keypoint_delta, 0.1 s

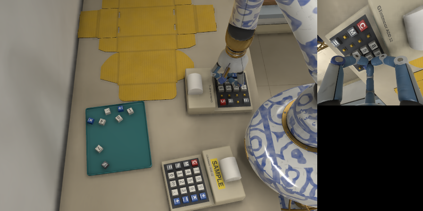R 190 918 592, 0 100 0, -54 0 84, 8, tips 0 -13 132, 10 6 131, -10 6 131. Base. Camera 974, -4 88 48, 100 4 0

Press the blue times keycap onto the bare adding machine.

R482465495512500488486500511t500493501i507504502m492504502 B500500500
